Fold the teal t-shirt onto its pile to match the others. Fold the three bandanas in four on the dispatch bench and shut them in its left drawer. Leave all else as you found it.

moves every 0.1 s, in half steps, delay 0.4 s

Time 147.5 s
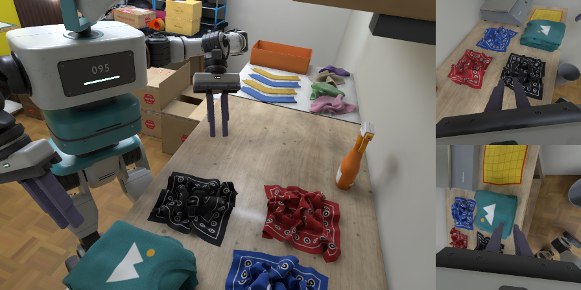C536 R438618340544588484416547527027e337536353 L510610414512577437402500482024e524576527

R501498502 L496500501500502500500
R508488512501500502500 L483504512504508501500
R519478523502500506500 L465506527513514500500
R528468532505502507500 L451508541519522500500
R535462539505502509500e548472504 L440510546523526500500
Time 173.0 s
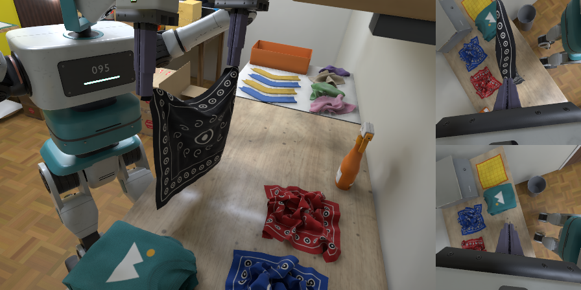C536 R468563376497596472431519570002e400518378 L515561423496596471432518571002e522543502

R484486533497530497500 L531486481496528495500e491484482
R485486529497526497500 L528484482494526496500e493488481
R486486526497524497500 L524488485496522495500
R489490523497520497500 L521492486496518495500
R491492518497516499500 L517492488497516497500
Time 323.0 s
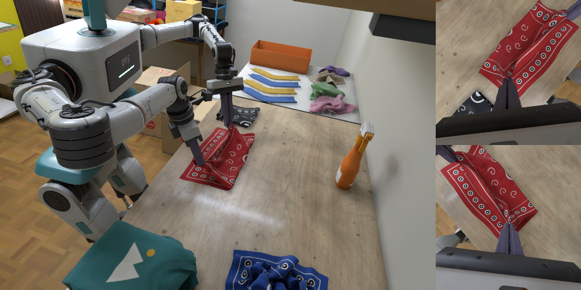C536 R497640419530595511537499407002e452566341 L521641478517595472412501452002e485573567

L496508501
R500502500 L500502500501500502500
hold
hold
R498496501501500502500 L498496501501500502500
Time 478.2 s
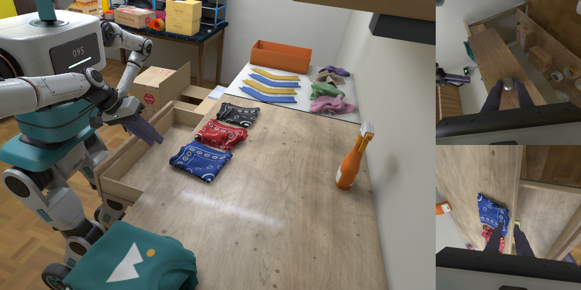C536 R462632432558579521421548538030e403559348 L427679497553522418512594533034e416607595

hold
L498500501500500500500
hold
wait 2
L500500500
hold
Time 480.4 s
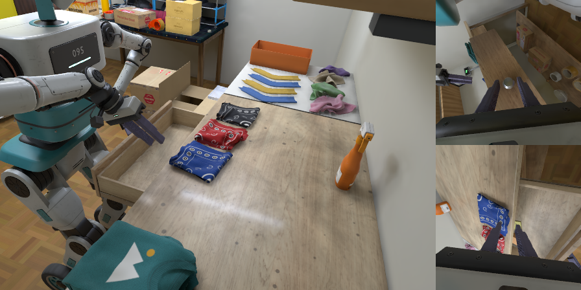C536 R463632432557579521420547538047e403559348 L422678500552523418511594533048e415606595

R509502497 L490476520490486514500
R511500496501502502500 L491474522486486515500
R511502496499502504500 L489470523484484516500
R514502497 L487468524483482519500
R514502497499500504500 L488466527484482520500
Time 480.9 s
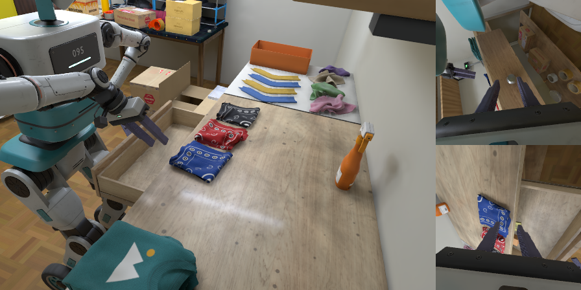C536 R465632431555581521419546538048e403559349 L417674506555522420503596528048e413603597

R515502495500500506500 L487462530482480521500
R517502494 L487460530480478522500
R517502494499502504500 L485460531478478522500
R515502495500502506500 L486460532479478524500
R515502495499502504500 L488462532481478524500
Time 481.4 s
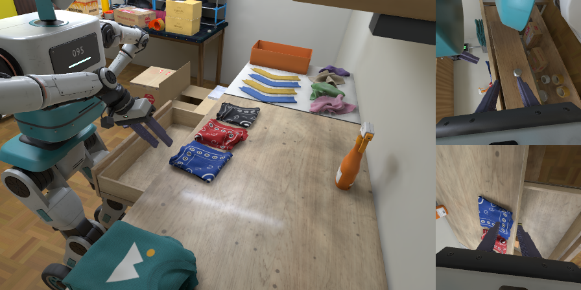C536 R468633431552583520418542538048e405559350 L414665513564522426482598513048e411599599

R515502495499502504500 L494462530480480522500
R517504494500500506500 L518464521476482521500
R517502494499500504500e507494508 L550466510472486518500
R517502494499502504500 L582470497471488514500
R517502494499502504500 L599472491471490514500
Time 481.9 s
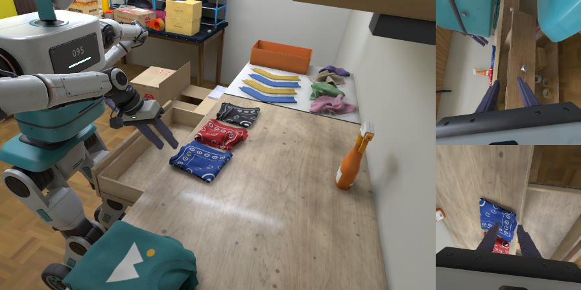C536 R473633429549585519416539539048e406558351 L410654522573524437460591489048e410594600

R515504495500500506500 L606472488469492515500
R515502495 L608472488469492513500
R516502497499502504500 L609472489469490513500
R516502497500502506500 L609472489469490515500
R517502494 L609474489469490515500
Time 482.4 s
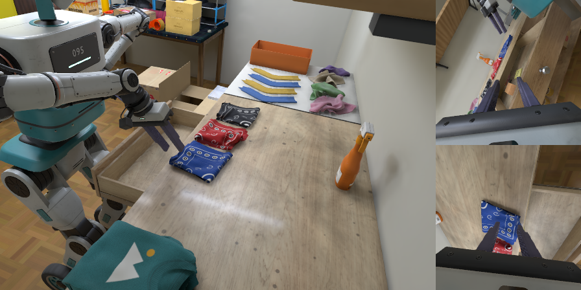C536 R477634427544588519415534540048e408558353 L429645523577521440449577461048e413580601

R517502494499500504500 L609472489469490515500
R515502495500500506500 L609472491469490515500
R517502494499502504500 L606474488471492514500
R517504494499502504500 L593476474
R515504495499502504500 L577476458501502504500
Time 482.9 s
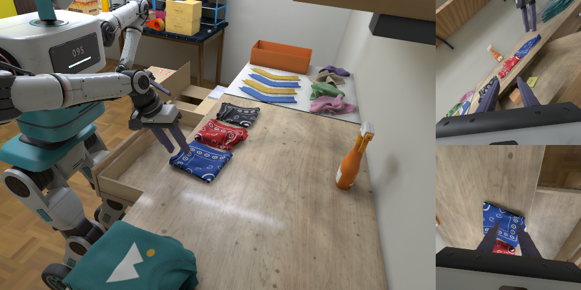C536 R482635426540590519414530540048e410558354 L459638519580513441445554437048e413567600

R515502495499500504500 L558478442518510498500
R517502494499500504500 L543480430530516494500
R517502494500502506500 L537480425533518491500
R516502497500502506500 L538480427533518491500
R514502497 L533482436531516491500
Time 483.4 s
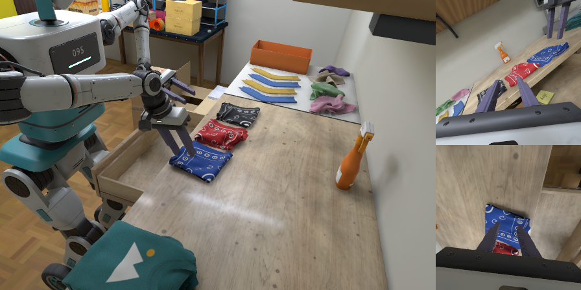C536 R486635425536592518413526541048e413559357 L483631512580512441442540429048e413568601

R511502496499500503500 L527484444527514493500
R511502496499500504500 L526484446523512494500
R511502496 L526486448521512495500
R511502496501502502500 L527488450523512494500
R511500496499502504500 L527486450523514494500e550534474
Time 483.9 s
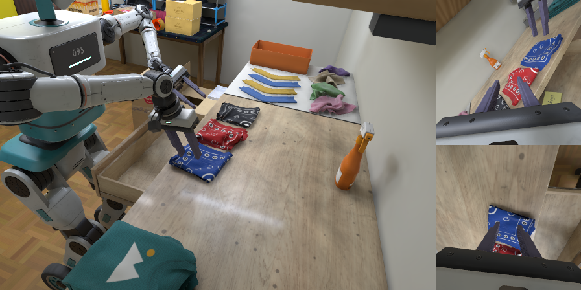C536 R490636423531593517412522542048e416561359 L493625493572524435437562453048e417576600

R513502495 L531486443528516494500
R515502495499500504500 L534486435532516493500
R515502495500500506500 L528496435530518502500
R515502495500502506500 L525508445527516512500
R518502496499502504500 L519518453524514521500
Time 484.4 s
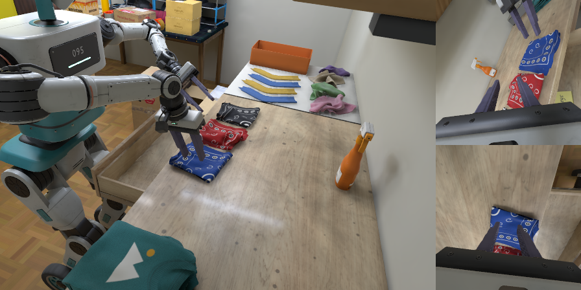C536 R493636422528595517411519542048e418561361 L501621479565534432437573475048e427589595

R517502494499502504500 L517526458523512528500
R517502494499500504500 L516530461523512530500
R515504495499500504500 L514530461523512528500
R515504495499502504500 L512528462523512528500
R517502494499502504500 L513526464521512529500
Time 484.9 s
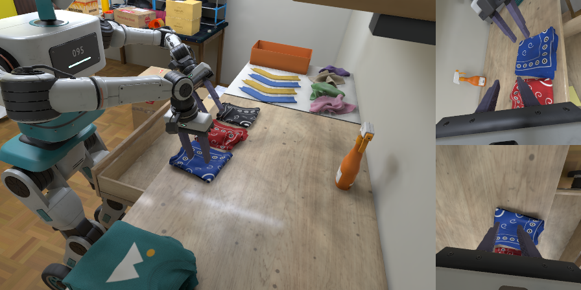C536 R498637421523596516411514543048e422563365 L508622464551557435428569505048e448592580

R515500495499500504500 L513524466520512527500
R514502497499500504500 L512524468519510525500
R513502495499502504500 L511520471518508521500
R511502496 L512518473515508520500
R511500496501500502500 L512516475515506518500
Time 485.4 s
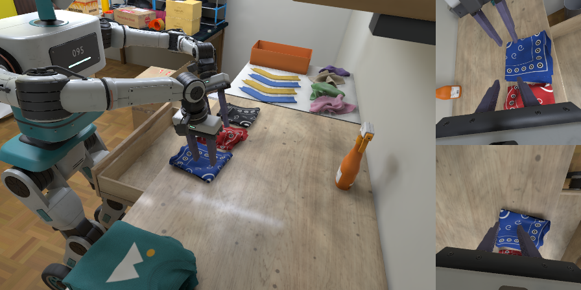C536 R502638419519597516411510544048e425565369 L512630453524580445414544526048e463589560

R511500496499500504500 L510516480514506516500
R509502497 L510512481514506514500
R508502499 L509512484511506513500
R506502498501500502500 L507510485508504510500
R504500499 L504508488507502508500
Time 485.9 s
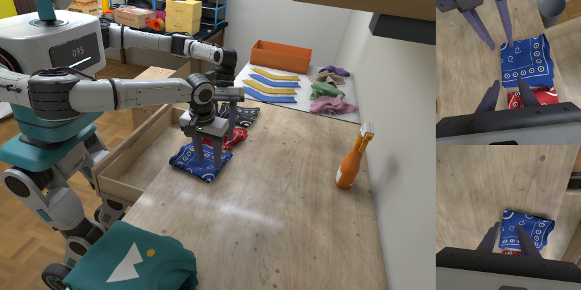C536 R505638418515598516411507544048e428566373 L515635445502590457410521539048e470586537

R504500499 L503506490507502508500
R504500499 L504504492506502504500
hold
L502500499500500500500
hold
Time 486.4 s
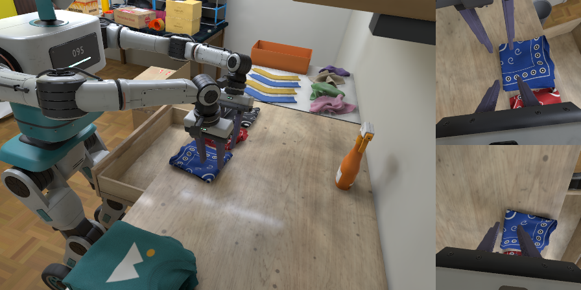C536 R507638418513598516411505544048e430567377 L516638441489593466411506545048e470583516

hold
hold
hold
L501502502
L499502503
hold
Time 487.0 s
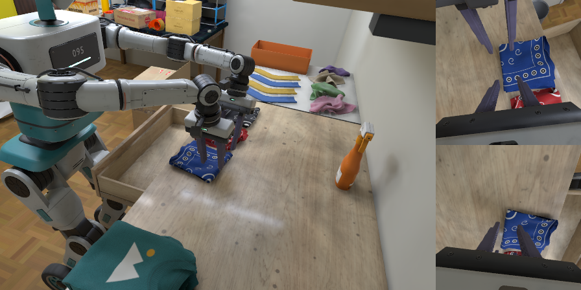C536 R507638418513598516411505544048e430568377 L517638441488594467411505545048e470582514

hold
R500502500501502502500 L500502500
R499514503501502504500 L501512497501500504500
R499526503502500506500 L503524497504500505500
R498536501503500508500 L503534497505500507500
R496540501503500508500 L504538499505500507500
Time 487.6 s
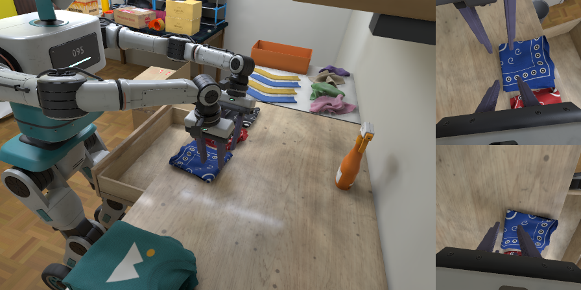C536 R507638418513598516411505544048e430568377 L517638441488594467411505545048e470583515

R496538501503500508500 L503536497505500507500
R498532501503500508500 L503530497504498505500
R500518500 L501518497
hold
L501500502
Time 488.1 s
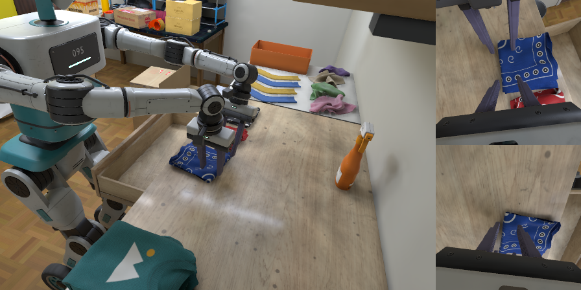C536 R507646418508598518411499545048e431572380 L517645441483594470411499545048e468584506

hold
hold
R500500500
R500502500 L500502500
R501506502 L499504498
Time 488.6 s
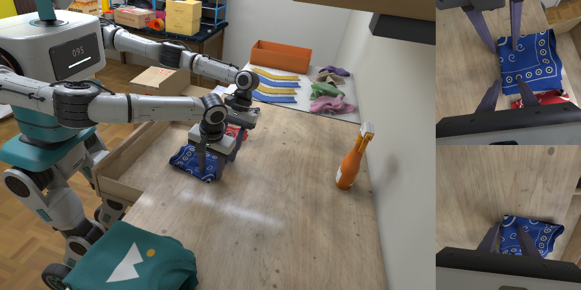C536 R507650418505598519411495545048e433575382 L518649440481594471411496545048e466584499

R501510502 L499504498
R501510502
R501510502 L500502500
hold
hold
L502502499
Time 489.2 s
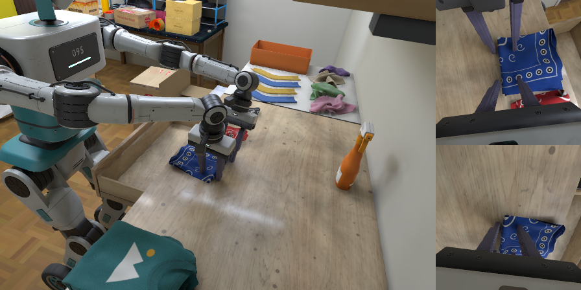C536 R507651418505598519411496545048e433576382 L517650440482594471411496545048e466585499

hold
hold
hold
L502504499
L502506499
L501506497
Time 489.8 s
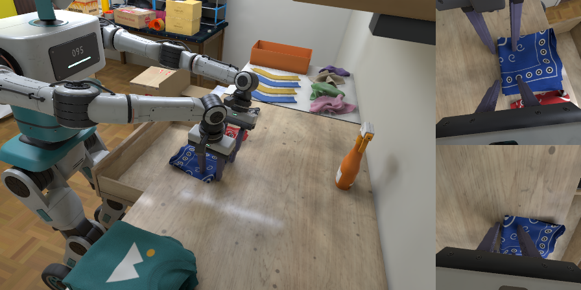C536 R507651418505598519411496545048e433576382 L517650440482594471411496545048e466585499

hold
hold
R501510502502500499491 L502506499500502500491
hold
hold
hold
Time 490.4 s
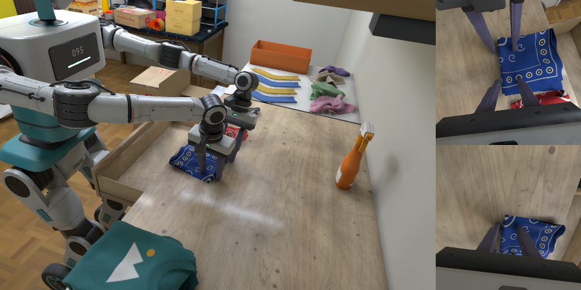C536 R507651418505598519411496545048e433576382 L517650440482594471411496545048e466584498

hold
R503510501500500500491 L502508499500498500491
hold
R502512499500500500491 L502508499500500500491
hold
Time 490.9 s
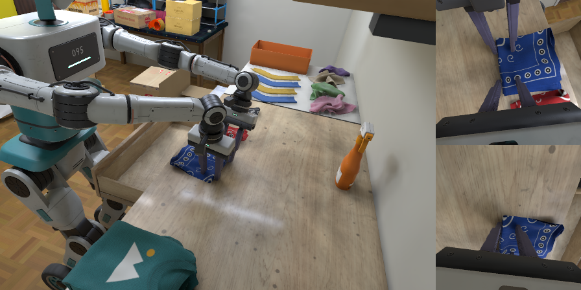C536 R507651419505598519411496545039e433576382 L517650440481594471411496545039e465584497

R502514499498500501491 L501510497500500500491
hold
R501514497500500500494 L502510499500500500493
hold
R499514498500500500496
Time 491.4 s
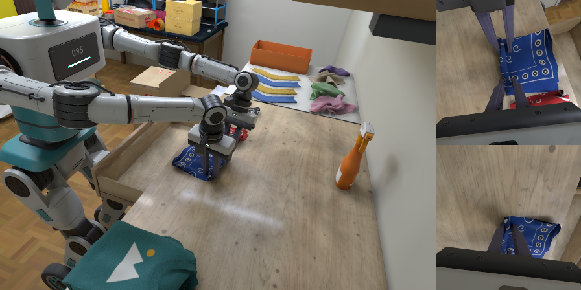C536 R507650419505598520411495545015e433576382 L517650440481594471411496545015e466584498

hold
R497516499499500503497 L503510501503500501495
hold
L501510502502500499497
R497514499
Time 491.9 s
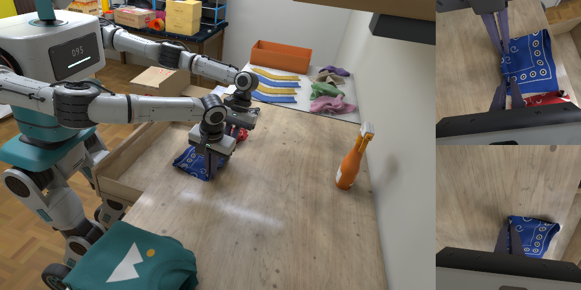C536 R507650419506598520411496545005e433576382 L517650440481594471411496545012e466584498

L501512502
hold
L501510502501500502497
hold
R497512497
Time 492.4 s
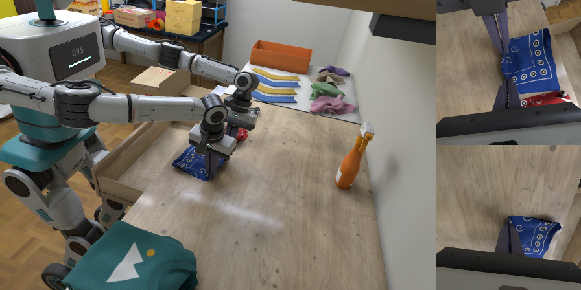C536 R507650419505598519411496546004e433576382 L517650439482594471411496545003e466584497

hold
hold
R492498496497500499500 L499496504501500497500
R490484495496498495500 L498482507498500494500
R487466498495498493500 L495466510495500493500
R483454500495500491500 L489454510495500491500
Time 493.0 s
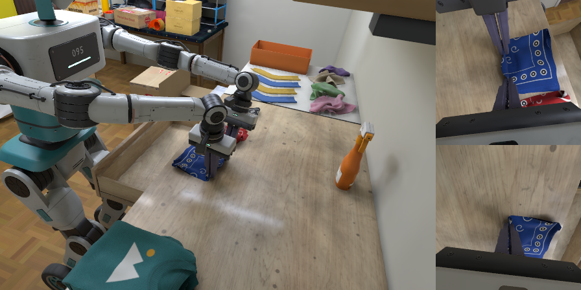C536 R507650419505598519411496546004e433576382 L517650439481594471411496545003e465584496

R481452500495500491500 L482450510496500489500
R479454501495500491500 L481454513497500491500
R480460503495500493500 L483462512495500493500
R484468502496500495500 L487470511495500493500
R491482499499500496500 L494484506
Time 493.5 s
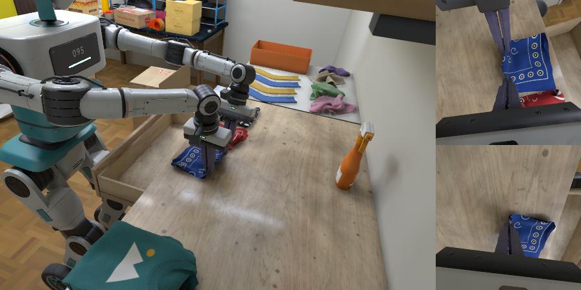C536 R505644419511598516411502545003e430570376 L516643440486594469411502545003e470585512

L499494504
hold
hold
R497494497 L499494504
R492486496498500501500 L496486506
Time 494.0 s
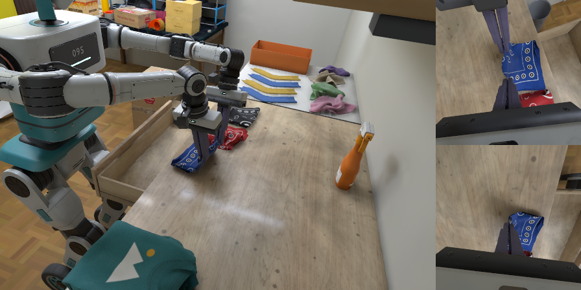C536 R500635421517598514411510544003e426563371 L511634442493593465411510545003e471584524

R489476498 L492478507
R487470500498500501500 L490472508502498499500
R485464501496500501500 L484464510e501480515
R482458502 L480458509500496500500e502476518
R479450505497498503500 L478450510e501476521
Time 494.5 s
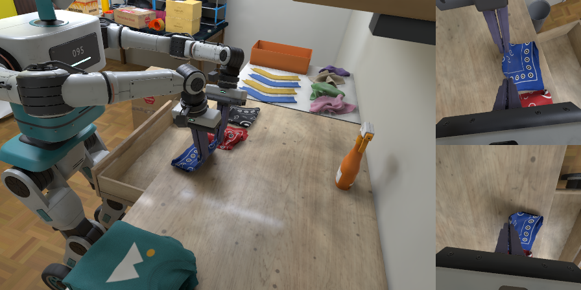C536 R499633421517598513411510544003e425562370 L510632442493593465411510545003e471583525

R476444504 L474448511500498500500
R473444507496498501500 L470446512500496500500
R465454508496496501500 L462452513501496502500
R456462513498496505500 L453460517501496504500
R448470516498496507500 L447470519502496506500
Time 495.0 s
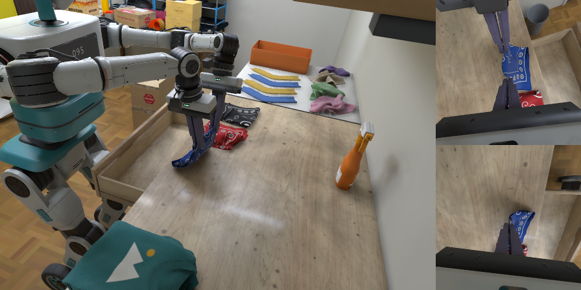C536 R495622422516598512410510543003e423555370 L505621444494593465410510543003e471578530

R445476517498496507500 L443476520500496506500
R440480517498494507500e482478491 L439480519500496506500
R439490519499494509500e485482493 L437488520500496506500e495494534
R439498519501496510500 L436494523501496508500
R439506519501498510500 L436504523501496510500
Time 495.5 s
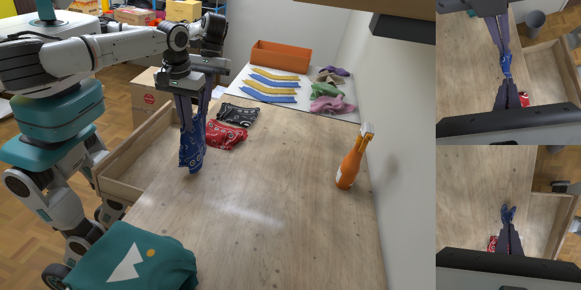C536 R485611425514599510409509540003e420550369 L495611447493593465409508540003e471575535

R439514519500498513500 L434514523504498511500
R438518522500498513500 L434518523505498513500
R438520522500496513500 L436520523504498511500
R439520519502496512500 L438520522502498512500
R441522519502498512500 L440520521502498512500
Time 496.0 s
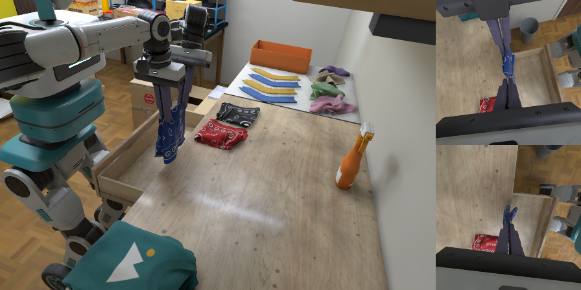C536 R469609430506599510407502537003e416546366 L478608452489593464407503536003e469575544

R445528519501498510500e499502498 L443526520504498511500
R451534517501498510500 L449532518503498509500
R458542515501500508500 L455542516503500508500e491514522
R464550513503500508500 L462550513503500508500e491520522
R468552511502500506500 L468554511502500506500
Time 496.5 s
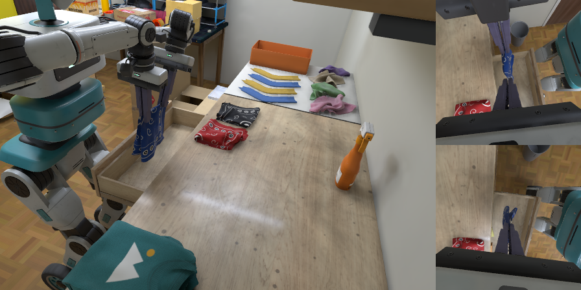C536 R452615436495599511406492534003e416548365 L461614458480592466406492534003e467580550

R471552508502500506500 L470554511502500506500
R474548509 L472548510502500506500
R475544509501500504500 L478544510501500504500
R481536507501500504500 L482536509501500504500
R485530505501500504500 L483530506
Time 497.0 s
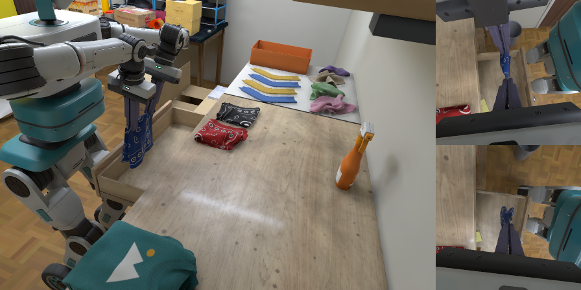C536 R441627440488599512407484534003e417552364 L449626462474591468407485533003e465585556

R489522504 L487522505501500502500
R488516502501500502500 L491516503
R494508500 L495508504
hold
hold
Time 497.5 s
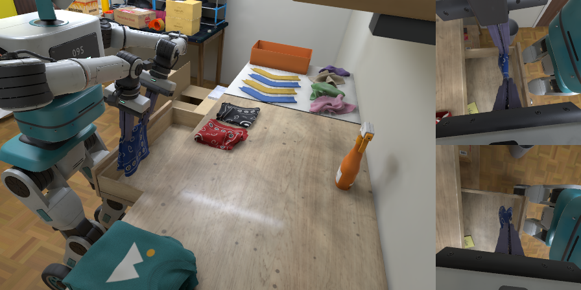C536 R435638442485598513408481533003e419557364 L443637465471591470407481532003e463591559

R500500500 L502500499
hold
hold
hold
hold
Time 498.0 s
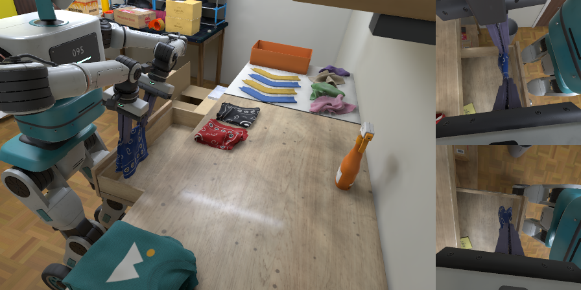C536 R433640442484598514408480533003e419558364 L442639465470590469407481532003e462593559

hold
hold
R498506501 L497506503
R497512503 L495512504
R493516505499498498500 L493516505
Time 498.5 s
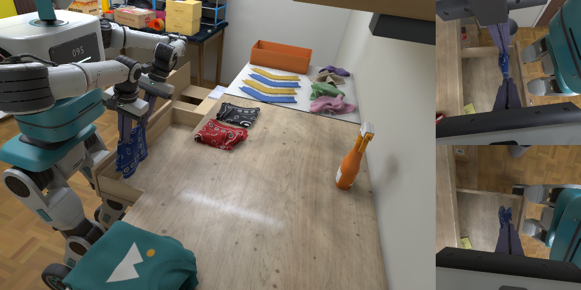C536 R433640442484598513408480533003e420558364 L442639465470591470407481532003e462593559

R491520505 L493520505499500498500
R489526506499500498500 L489526506499500496500
R488530508501500496500 L487530507
R489536510e508504510 L488534508499500498500
R491538510499500496500e511506513 L490538508499500496500
R501536504497500492500 L501536504497500492500
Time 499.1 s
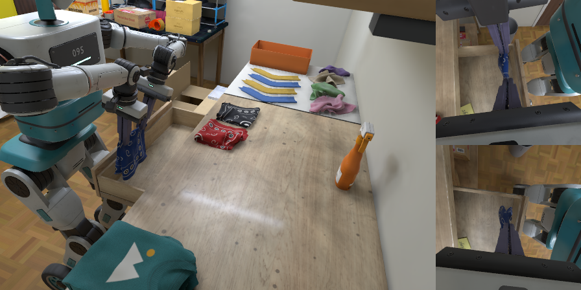C536 R432643443485598513407481533003e420559365 L440642466471591469407481532003e461594561

R510532499498500488500 L512532498496500489500
R521530495497500486500 L521530493495500487500
R531528491495500485500 L528528490495500485500
R535526490495500485500 L533526491495500485500e497502503
R532524489495500485500 L532526489495500485500
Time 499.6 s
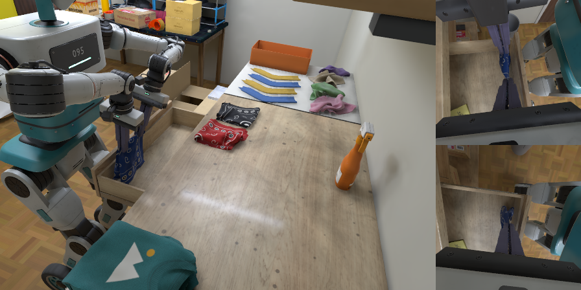C536 R430653445489599512407486533003e423562367 L438652468475591468407486533003e459598564

R530526488494500483500 L530526489494500483500
R530528489494500483500 L530526489494500483500
R530528489495500485500 L529528492495498485500
R532528489495500485500 L530528489495498485500
R530528489494500483500 L530528489494500483500
